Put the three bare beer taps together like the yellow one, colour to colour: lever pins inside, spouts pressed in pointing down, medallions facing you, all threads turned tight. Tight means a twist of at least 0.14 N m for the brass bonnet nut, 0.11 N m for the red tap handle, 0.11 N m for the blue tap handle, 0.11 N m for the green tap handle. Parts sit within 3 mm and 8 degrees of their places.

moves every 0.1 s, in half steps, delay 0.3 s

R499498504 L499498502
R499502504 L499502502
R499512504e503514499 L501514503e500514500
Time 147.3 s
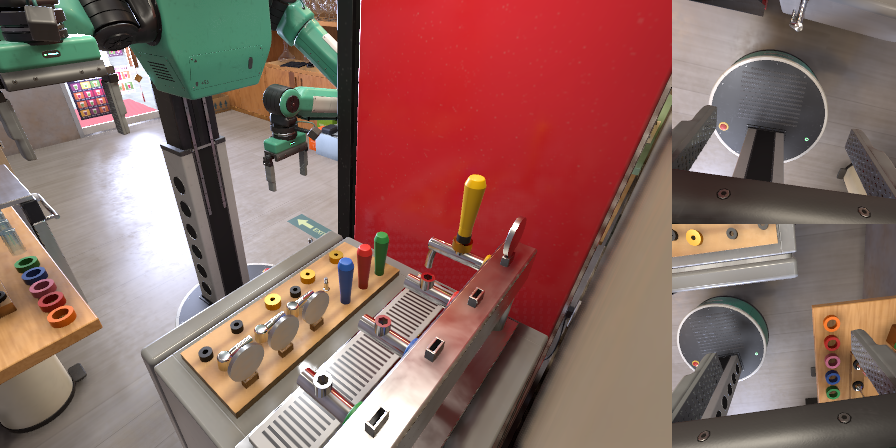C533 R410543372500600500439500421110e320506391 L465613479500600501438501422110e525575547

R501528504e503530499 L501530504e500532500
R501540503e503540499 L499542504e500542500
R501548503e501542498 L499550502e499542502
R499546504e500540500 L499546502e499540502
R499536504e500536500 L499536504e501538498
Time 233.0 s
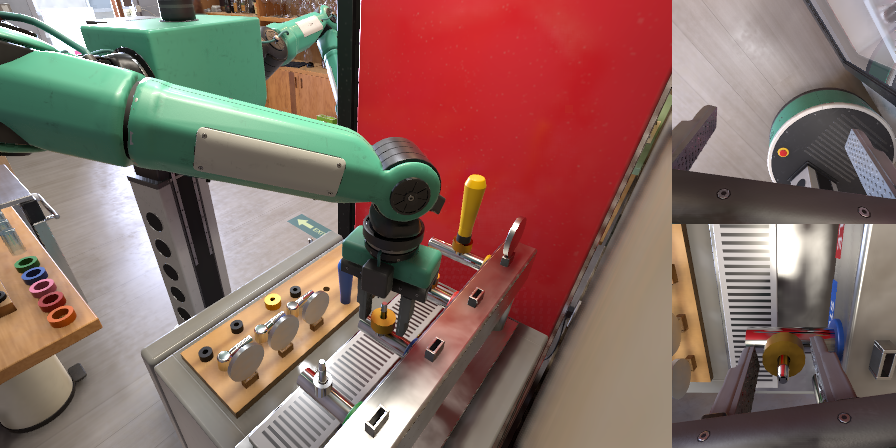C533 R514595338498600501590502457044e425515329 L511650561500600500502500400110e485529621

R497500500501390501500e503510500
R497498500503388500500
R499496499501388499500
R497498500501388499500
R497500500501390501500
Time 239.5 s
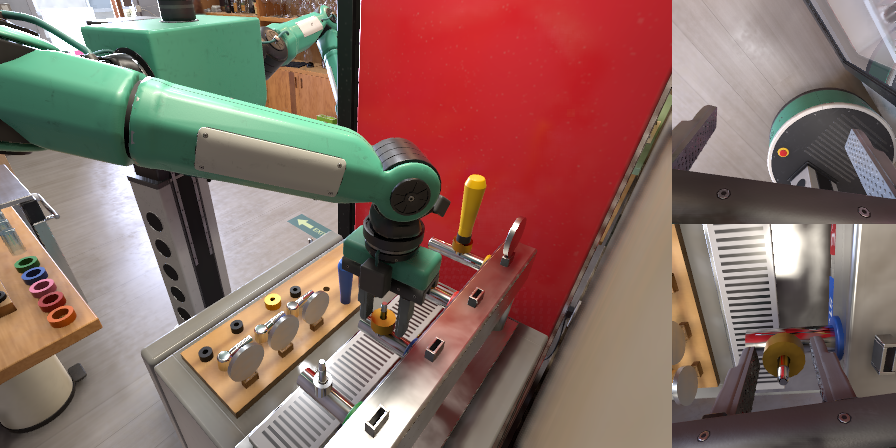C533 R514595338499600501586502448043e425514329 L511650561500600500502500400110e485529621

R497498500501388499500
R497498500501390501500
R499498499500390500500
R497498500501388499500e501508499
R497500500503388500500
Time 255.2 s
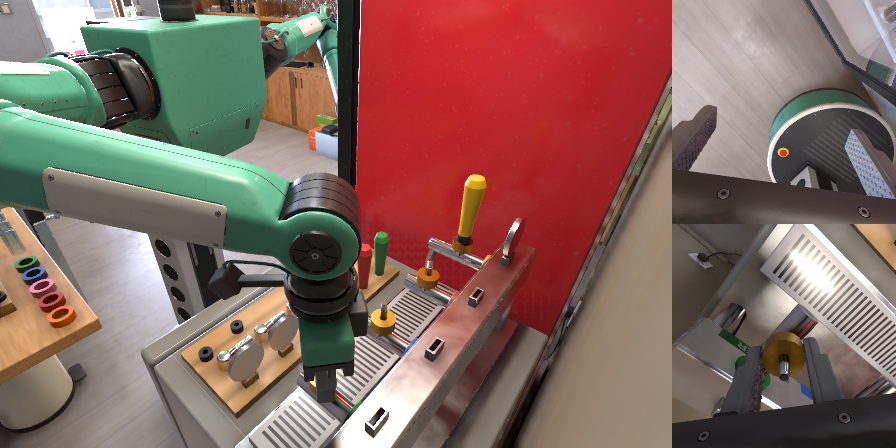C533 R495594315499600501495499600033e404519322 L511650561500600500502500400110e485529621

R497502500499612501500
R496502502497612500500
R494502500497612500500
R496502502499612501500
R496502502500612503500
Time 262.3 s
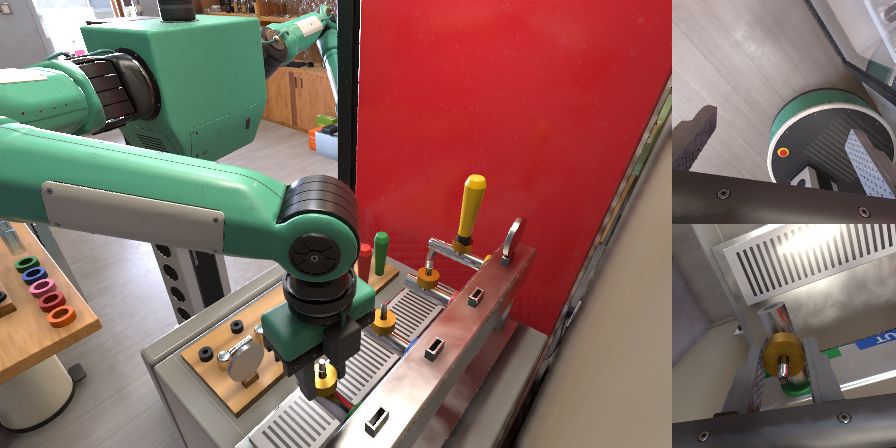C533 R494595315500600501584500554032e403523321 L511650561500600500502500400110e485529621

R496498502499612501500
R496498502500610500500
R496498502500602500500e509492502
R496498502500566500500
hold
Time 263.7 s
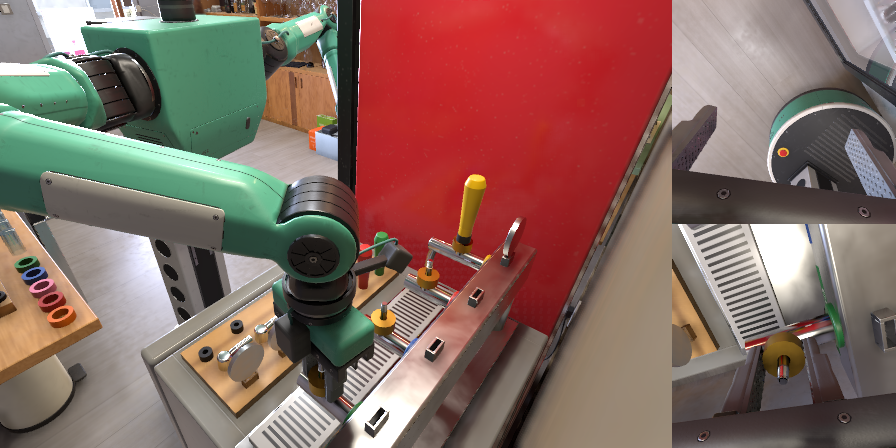C533 R494595315500600501564501423032e404519322 L511650561500600500502500400110e485529621

R499500501
R499500501500474500500
R497500500501430501500
R497498500501400501500e506506500
R497498500500390500500
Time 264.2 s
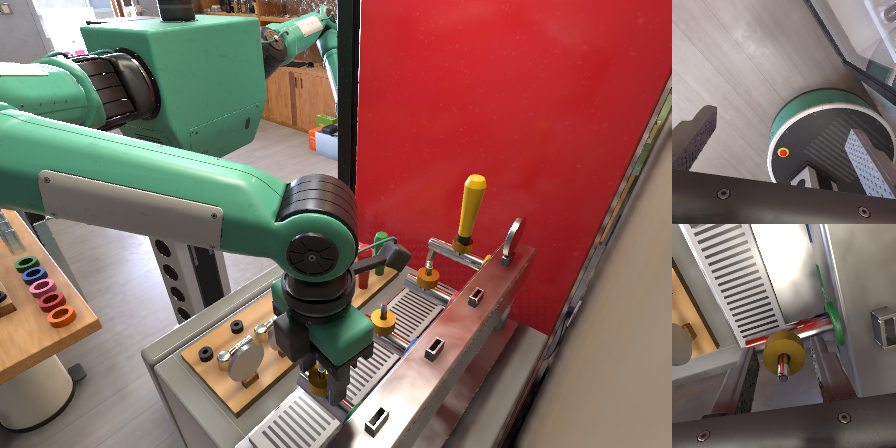C533 R494595315500600501564501424044e404519322 L511650561500600500502500400110e485529621

R499498501501388499500
R497500500501388499500
R497498500501390499500e503504500
R497498500500390500500
R499498501500388500500
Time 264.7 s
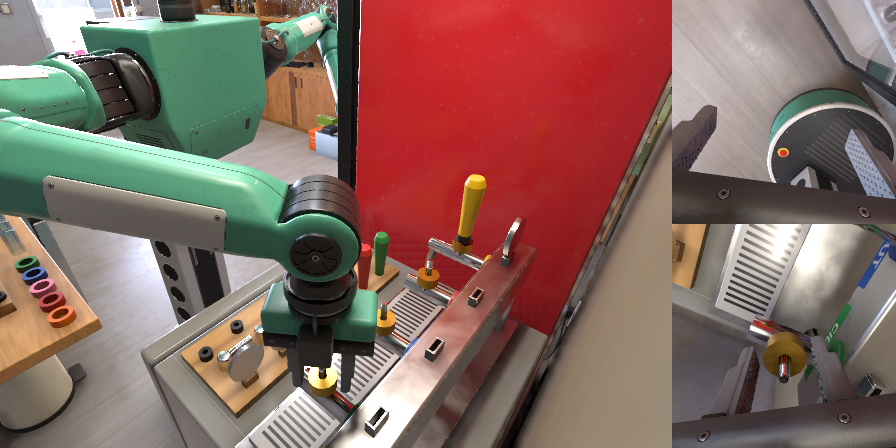C533 R494595316499600502600501499044e404521322 L511650561500600500502500400110e485529621

R497500500500388500500
R497500500501390499500e501506499
R499498501503390500500
R497498500501388501500
R497498500500388500500
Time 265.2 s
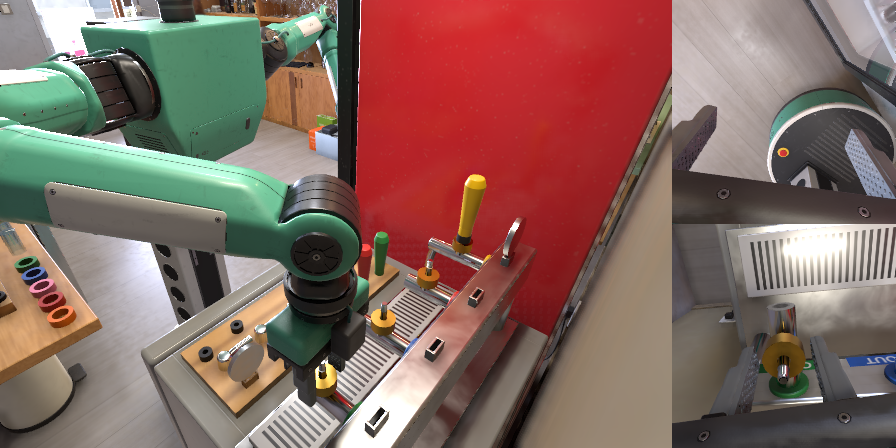C533 R494595315499600501551500586044e403524321 L511650561500600500502500400110e485529622

R499498501501388499500e500502500
R499498501503388500500
R499498501501390499500
R497500500501390499500
R497498500500388500500e500504500
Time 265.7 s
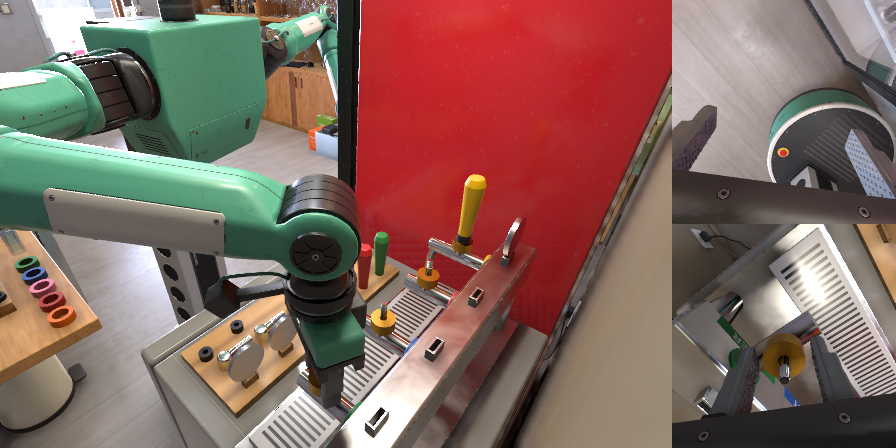C533 R494595315499600501451499587044e403525321 L511650561500600500502500400110e485529621

R497498500500388500500
R499498501501388501500
R497498500501388501500e506506500
R497498500501414499500
R497500500501458499500
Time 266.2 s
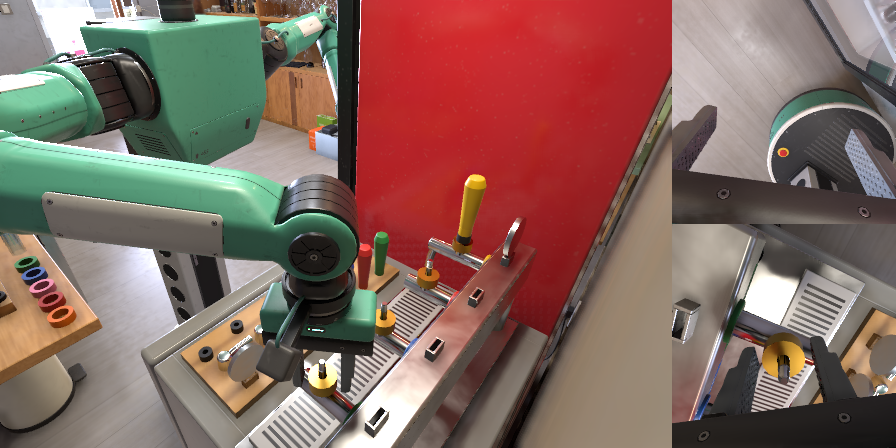C533 R494595315500600501400500502044e402527321 L511650561500600500502500400110e485529621

hold
hold
R499498501500502500460
R499498501500502500460
R497498500500500500460
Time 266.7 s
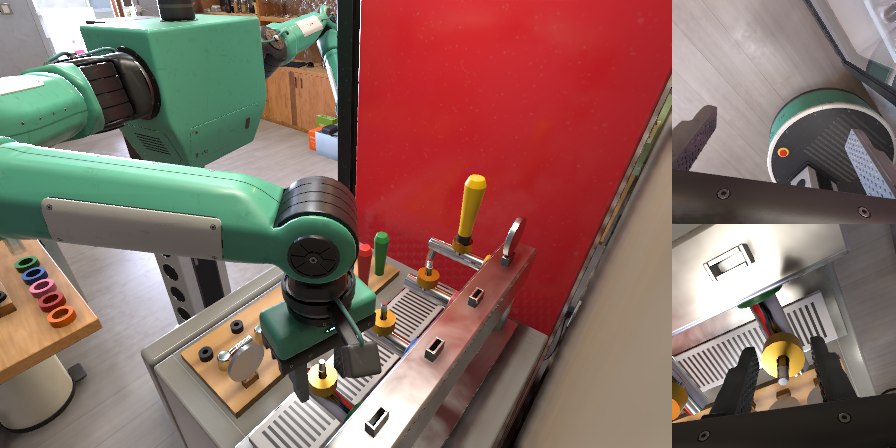C533 R494595315500600502417501444044e402528320 L511650561500600500502500400110e485529621

hold
hold
hold
R497498500500500500467
hold
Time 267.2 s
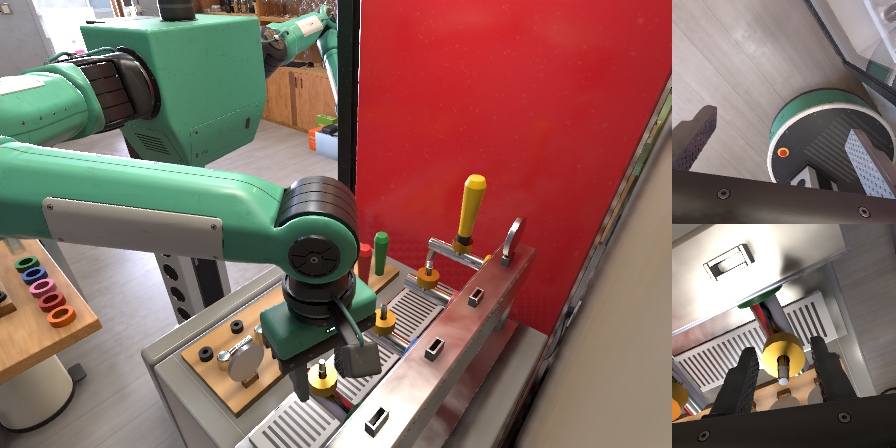C533 R494595315499600502417501444040e402528321 L511650561500600500502500400110e485529621

R497498500500526500500
R497498500497570500500e506490503
R497498500497600500500
R497498500499610501500
R497498500499612501500
R497498500499612501500e509490502
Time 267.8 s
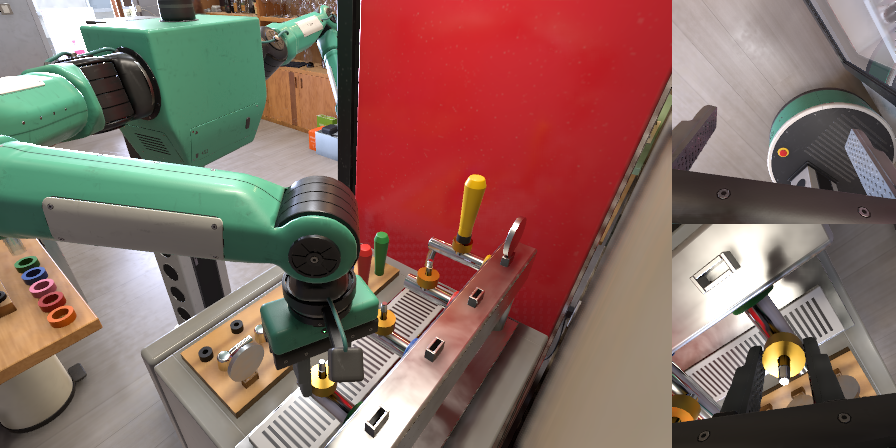C533 R494595315500600501406500466033e402527321 L511650561500600500502500400110e485529621

R497498500499610501500
R497498500499610501500
R497498500499612501500
R497498500499612501500e506492503
R496498502497612500500
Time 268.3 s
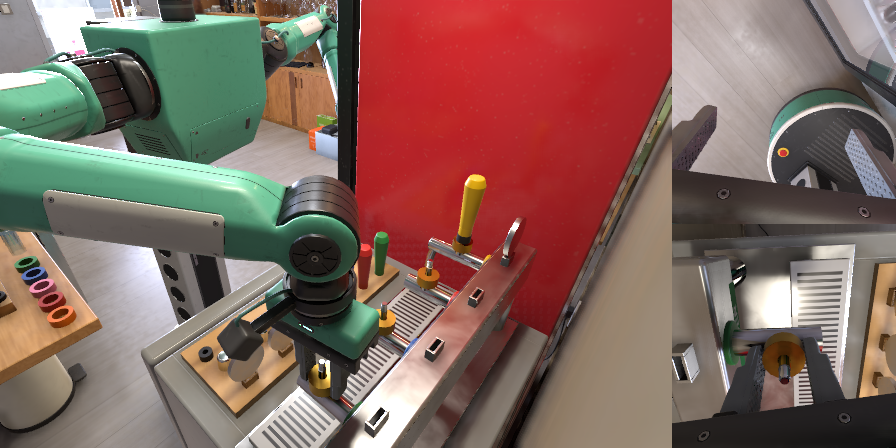C533 R495595315500600501423499564033e403525321 L511650561500600500502500400110e485529621

R496498502497612500500
R496498502497612500500e506490503
R496498502497612500500
R496498502499610501500
R496498502499610501500e509494502
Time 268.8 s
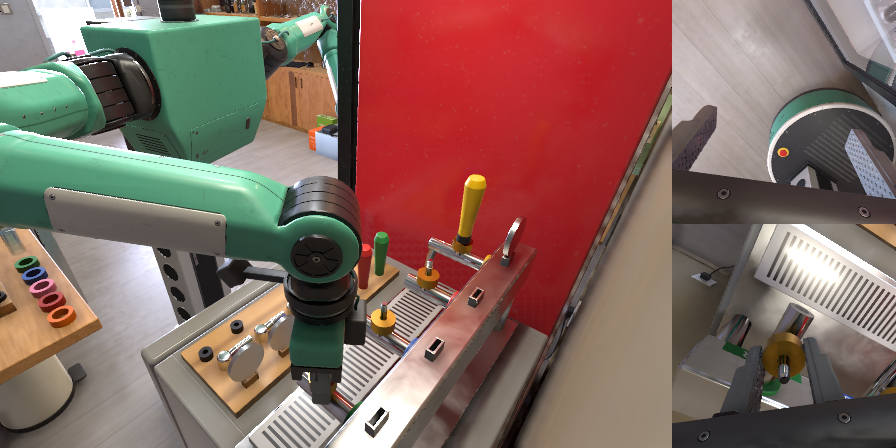C533 R495595315499600501516499599033e403524321 L511650561500600500502500400110e485529621

R496498502499612501500
R496498502499612501500
R496498502499612501500e510486504
R496498502499612501500
R496496502499612501500
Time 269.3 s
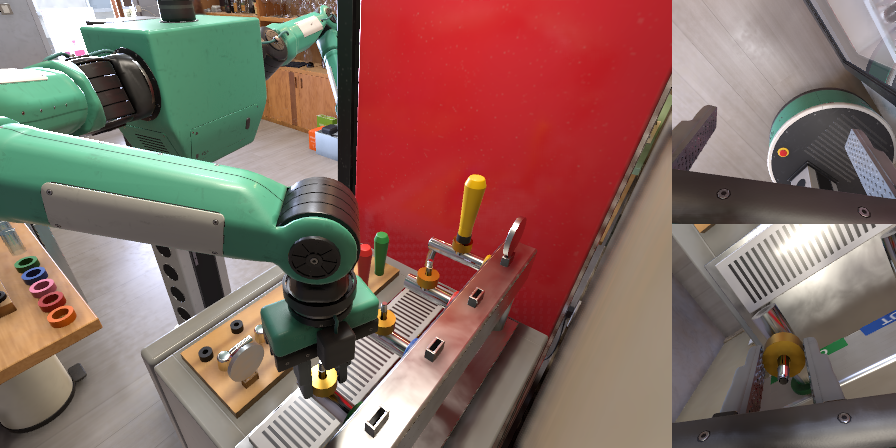C533 R494595315500600502593500536033e403522321 L511650561500600500502500400110e485529621

R496496502499610501500
R496496502500586503500
R496496502500542503500
R497496500500512500500
hold
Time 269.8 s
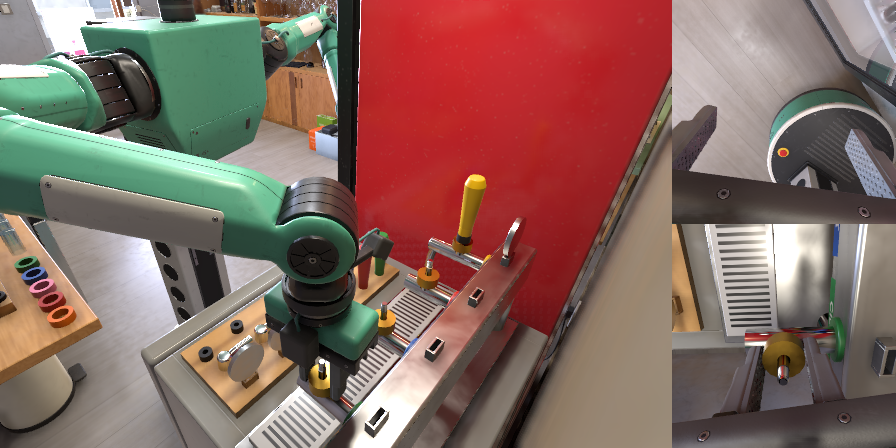C533 R494595315500600501578501437033e403520322 L511650561500600500502500400110e485529621

hold
R497496500500498500511
hold
hold
R499500501
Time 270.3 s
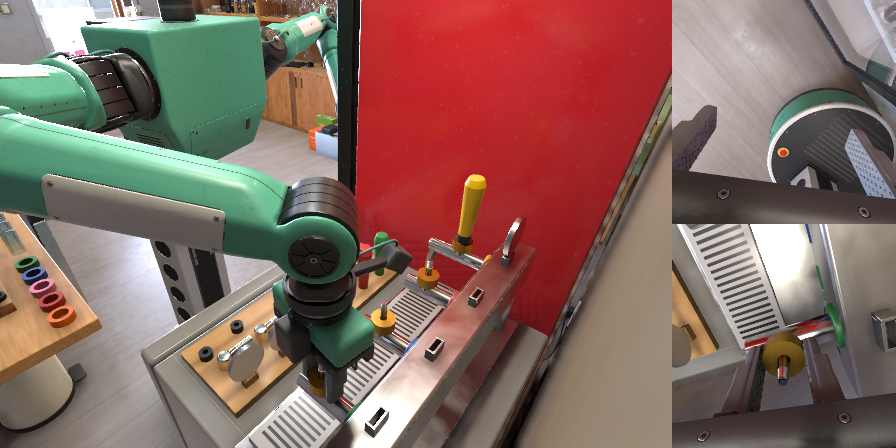C533 R494595315499600501564501423033e404520322 L511650561500600500502500400110e485529622

R499500501501476501500e509496502
R499498501501432501500
R499498501500400500500
R496500502501390499500
R496500499501388499500e501508499
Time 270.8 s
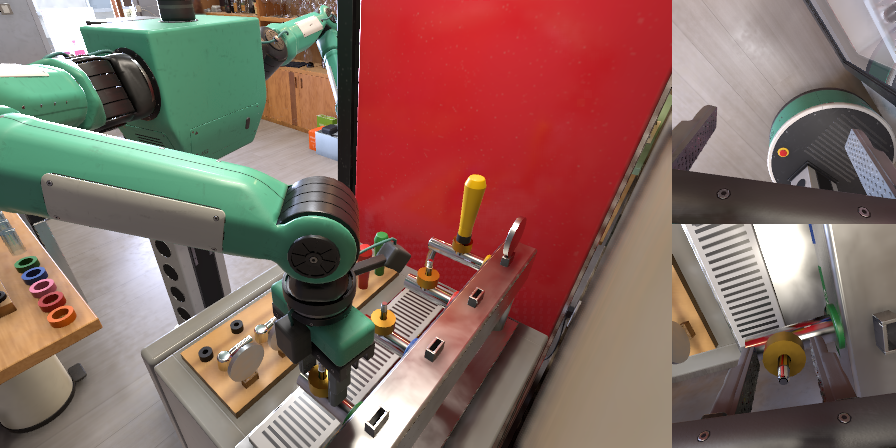C533 R494595315499600502570502428044e404520322 L511650561500600500502500400110e485529621

R497498500501388499500
R499498501500388500500
R499498501500390500500
R497498500501390499500e503502500
R497498500503388500500
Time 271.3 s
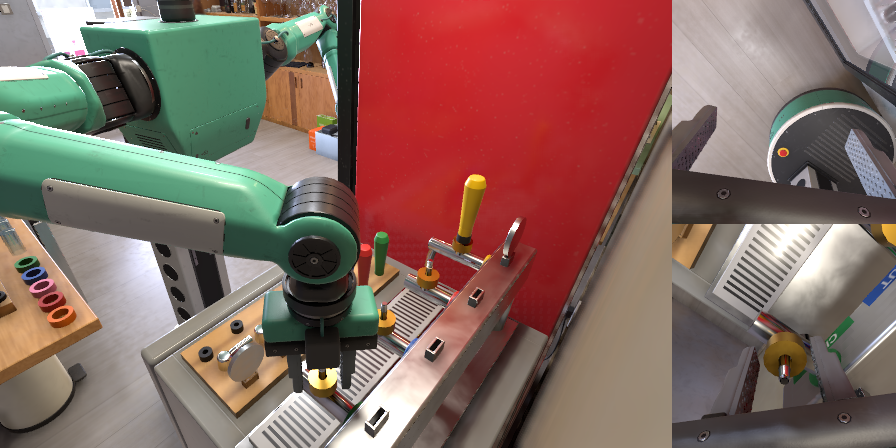C533 R494595315499600501598501520044e403522322 L511650561500600500502500400110e485529621

R497498500500388500500
R497500500500388500500
R497498500501390499500
R497498500503390500500e503504500
R499498501500388500500
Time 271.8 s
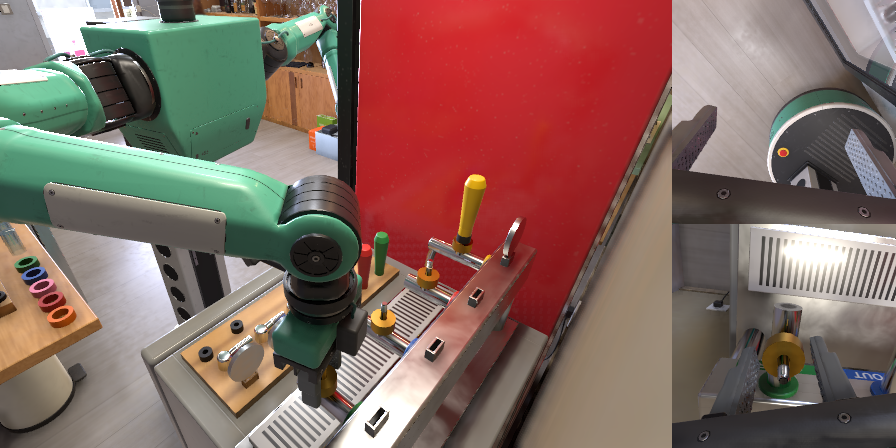C533 R494595316499600501532500595044e403524321 L511650561500600500502500400110e485529622

R500498500500388500500
R497500500503390500500
R497498500503390500500e503504500
R497498500501388499500
R499498501501388499500
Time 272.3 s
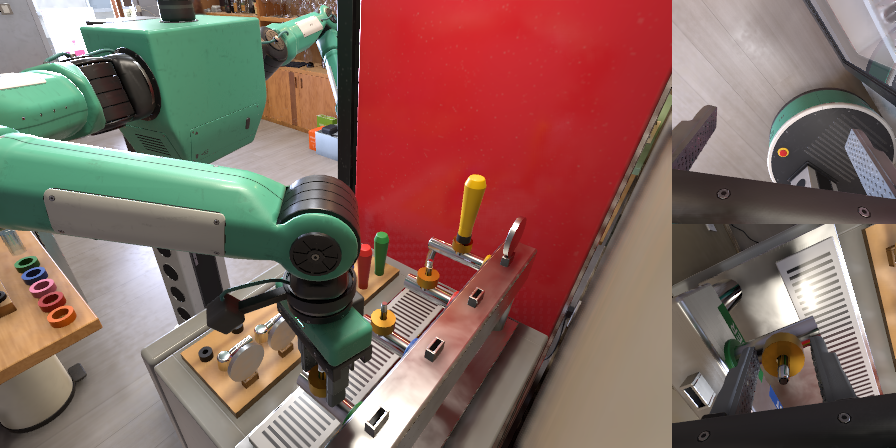C533 R494595315499600501434499575044e403526321 L511650561500600500502500400110e485529621

R497500503500390500500
R499498501500388500500e504498501
R497500500500414500500
R499498499500458500500
hold
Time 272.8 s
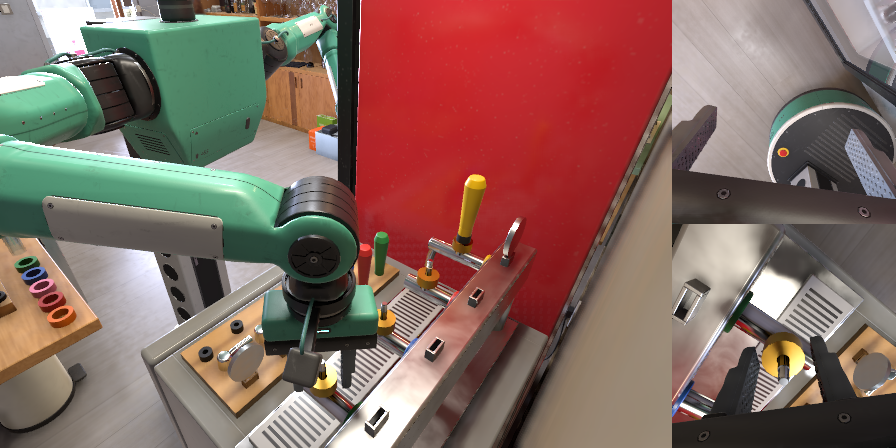C533 R494595316500600501402500481044e402528321 L511650561500600500502500400110e485529621

hold
R499498501500500500460
R499498501500500500460
R497498500500500500464
hold
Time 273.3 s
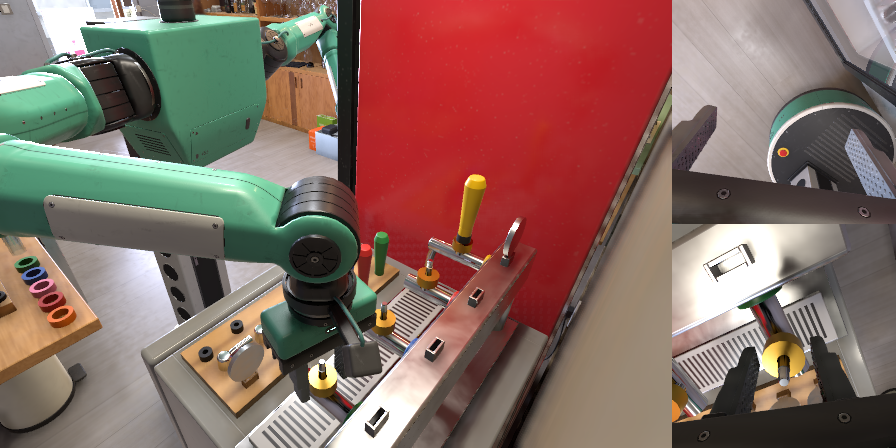C533 R494595315499600501417500444044e402527321 L511650561500600500502500400110e485529621

R497498500500524500500
R497498500500566500500
R497498500499596499500
R497498500499606499500e504492501
R497498500500606500500
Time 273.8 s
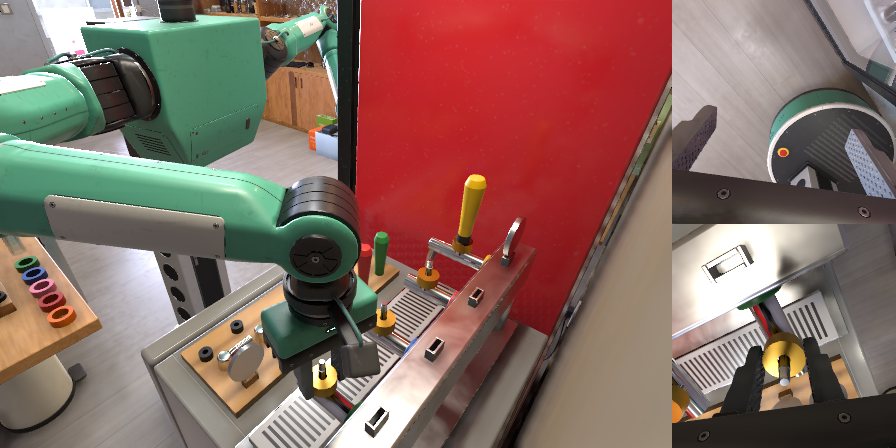C533 R494595315499600501413500450033e402527321 L511650561500600500502500400110e485529622

R497498500499606501500
R497498500497606500500
R497498500497606500500e506490503
R497498500500606500500
R497498500499606499500
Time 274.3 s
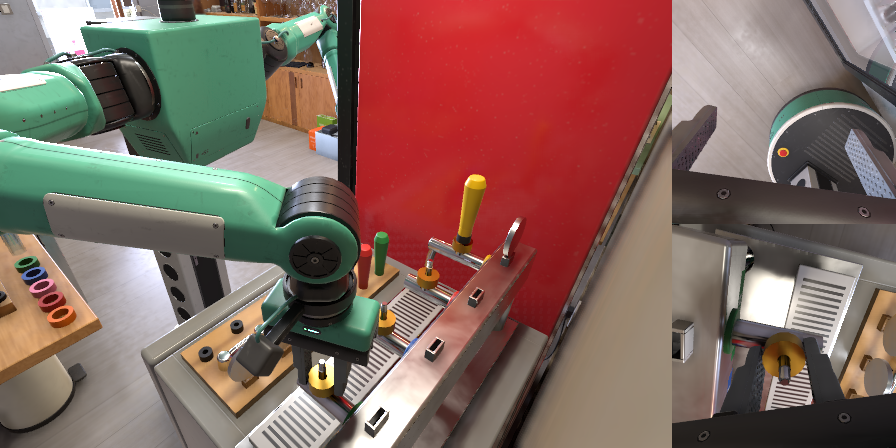C533 R494595315499600501409499541033e403526321 L511650561500600500502500400110e485529621

R497498500497606500500
R496498502499606501500e506490503
R496498502497606500500
R496498502497606500500
R496498502499606501500
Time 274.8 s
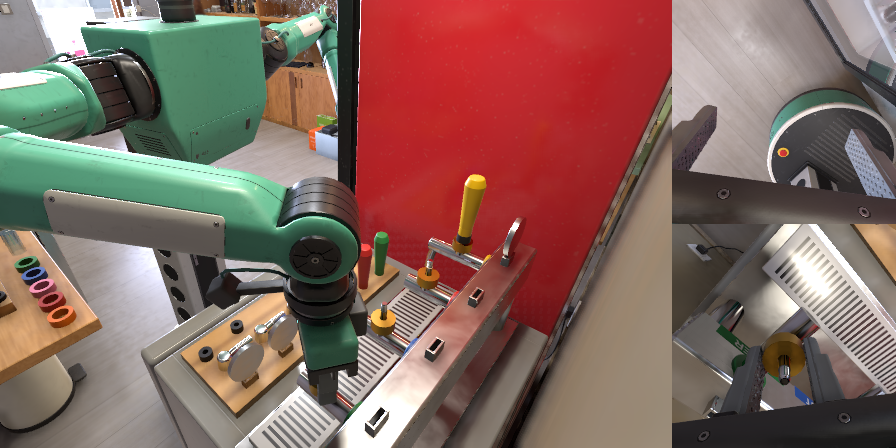C533 R494595315499600501485499599033e403525321 L511650561500600500502500400110e485529622

R496498502499606501500e509492502
R496498502499606501500
R496498502499608501500
R496498502497606503500e510488504
R496498502497606503500
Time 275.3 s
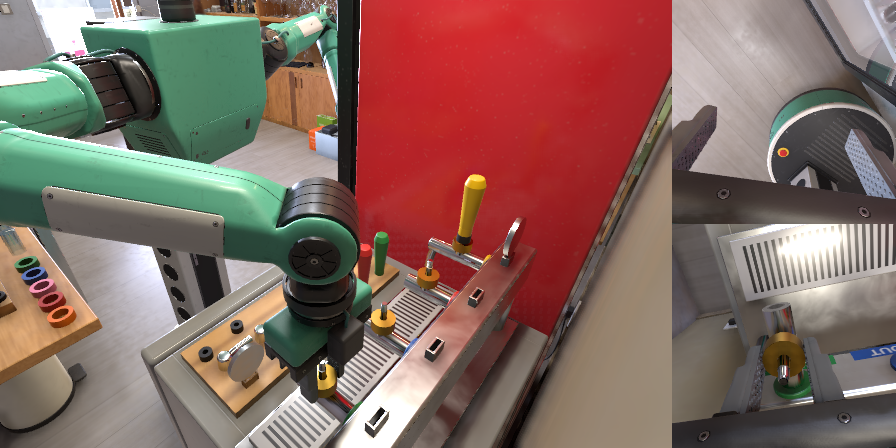C533 R494595315500600502575499566033e403523321 L511650561500600500502500400110e485529621

R496498502499606501500
R496498502500606503500e510490504
R496498502500592503500
R496498502499568501500
R497498500500544500500
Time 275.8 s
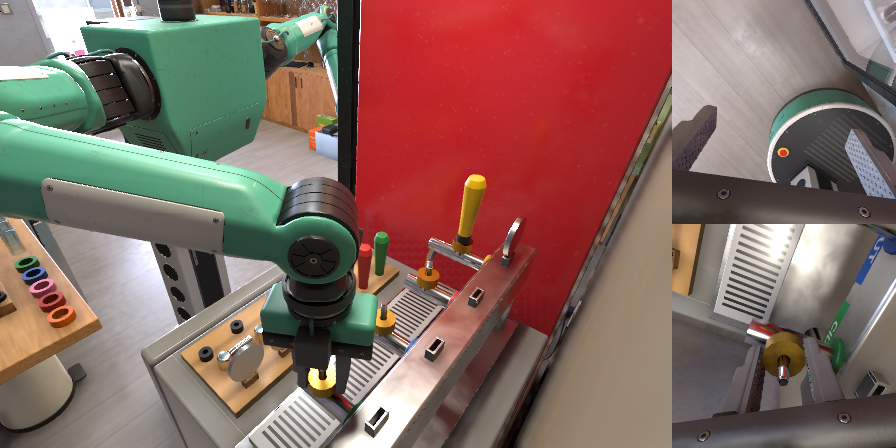C533 R494595315500600501596500473033e403521322 L511650561500600500502500400110e485529621

R497498500501524501500
R496498499500516500500
hold
hold
R496498502500502500511
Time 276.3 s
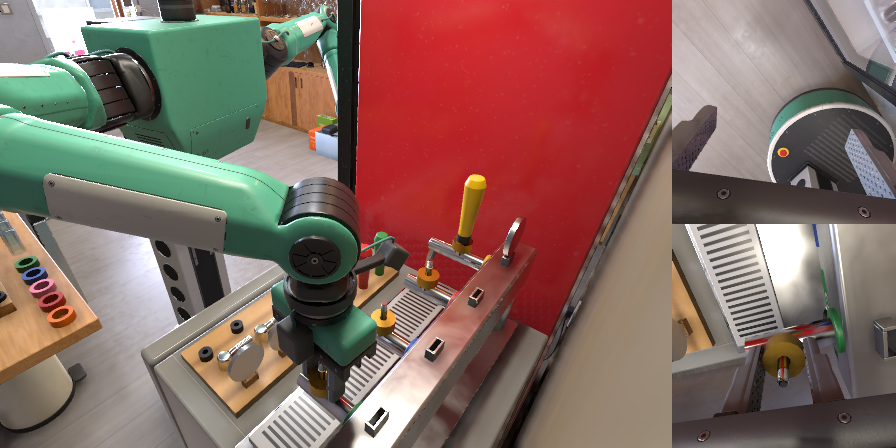C533 R495595316499600501569502427032e404520322 L511650561500600500502500400110e485529622

hold
hold
hold
R499496499
R500480500500496500500
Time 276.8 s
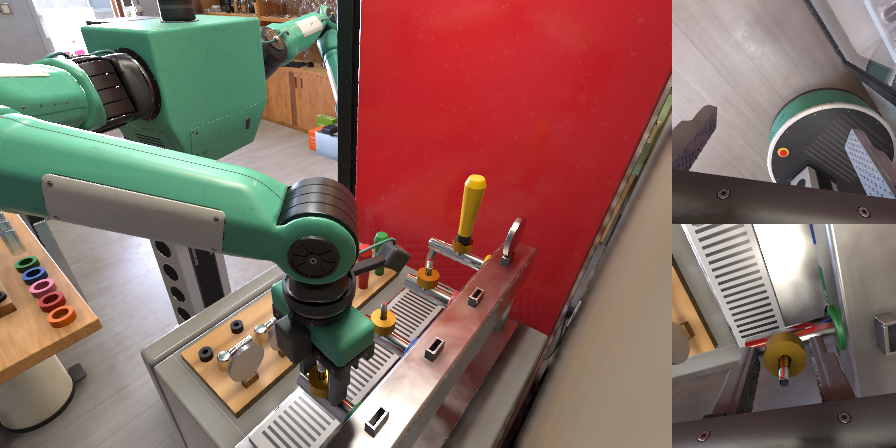C533 R494595316499600501567501425043e404520322 L511650561500600500502500400110e485529621

R499460501500486500500
R496446513500456500500
R491444527501422501497
R486464547501404501500e490488502
R483488566501400499500e487496499
